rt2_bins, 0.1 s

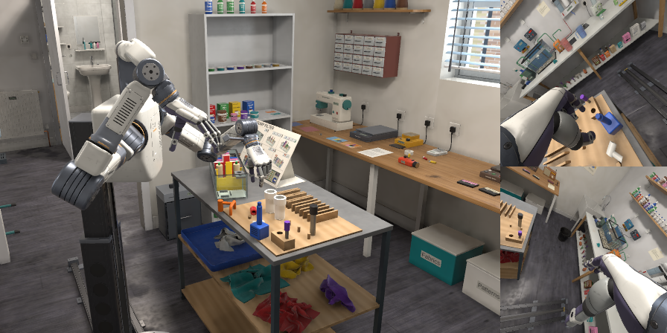R 319 -421 526, 0 0 -100, 100 0 0, 96, tips 15 -12 123, 21 106 124, 4 106 125, -13 107 122, -28 104 102. L 493 74 236, 0 0 -100, -50 86 0, 27, tips 15 -17 125, 15 -76 125, 6 -43 74, -10 -40 66, -21 -39 60. Base. Camera 468 -1582 869, 0 95 -33, 100 0 -1

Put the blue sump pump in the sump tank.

0 128 128 128 128 128 128 0 128 128 128 128 128 128 128 128 128 128 128 128 128 128 128 130 123 116 128 128 125 183 128 128 128 128 128 128 128 128 128 128 128 128 128 128 128 128 128 128
